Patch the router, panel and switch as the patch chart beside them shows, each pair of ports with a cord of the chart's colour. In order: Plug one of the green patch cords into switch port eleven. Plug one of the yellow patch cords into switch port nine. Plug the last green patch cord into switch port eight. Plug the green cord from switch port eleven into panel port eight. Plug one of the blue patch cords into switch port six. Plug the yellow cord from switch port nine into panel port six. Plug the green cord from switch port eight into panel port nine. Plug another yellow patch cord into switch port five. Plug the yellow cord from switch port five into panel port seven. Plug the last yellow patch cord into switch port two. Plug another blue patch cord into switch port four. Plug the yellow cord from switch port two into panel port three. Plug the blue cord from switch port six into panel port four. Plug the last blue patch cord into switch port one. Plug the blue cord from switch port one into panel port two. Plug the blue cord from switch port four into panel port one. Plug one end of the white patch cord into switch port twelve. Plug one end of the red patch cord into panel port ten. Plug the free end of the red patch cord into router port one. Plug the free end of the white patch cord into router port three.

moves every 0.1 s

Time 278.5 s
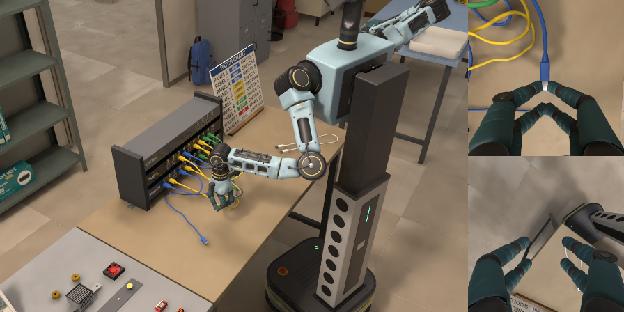C537 R638752730500600500507500400045t519470631i519530631m481530631r481470631e690655694 L485788559500600500568500426001t519507630i519490631m481496630r481505630e559730541

L506500514 B498510506
L506500515500502500500 B498511507
L506500517500502500500 B498511507
L506500518 B498512507
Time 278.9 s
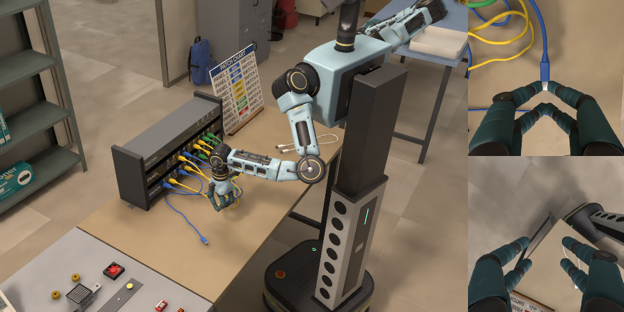C537 R633752727500600500509500400045t519470631i519530631m481530631r481470631e686655692 L486788559500600500567500426001t519507630i519490631m481496630r481505630e558730537

L507500518500502500500 B498513507
L507500519 B498514508
L507500520501502500500 B497514509
L508500521501502499500 B497514509
